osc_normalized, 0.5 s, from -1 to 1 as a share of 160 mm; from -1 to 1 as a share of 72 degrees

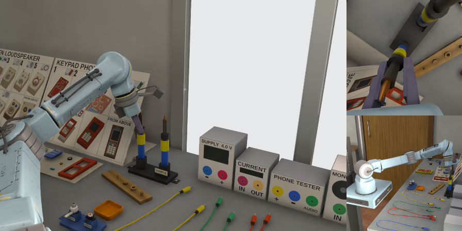R 652 228 149, 25 -24 -94, -67 -74 1, 22. Camera -170 -381 568, 80 48 -35, 52 -85 2

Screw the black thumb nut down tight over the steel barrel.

[0.010, -0.039, 0.002, 0.004, -0.001, 0.304, -0.04]
